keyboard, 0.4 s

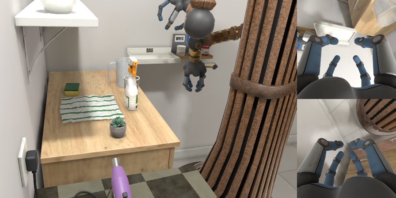R 297 531 1450, 13 96 25, -83 24 -50, 33, tips 0 -27 179, 26 0 179, 0 26 179, -26 0 179. L 121 178 1457, -38 84 39, -23 32 -92, 73, tips 0 46 179, 47 0 179, 0 -46 178, -47 0 179. Base. Camera 1319, 2 39 92, 100 -6 0

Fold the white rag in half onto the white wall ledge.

B -1 9 12.2
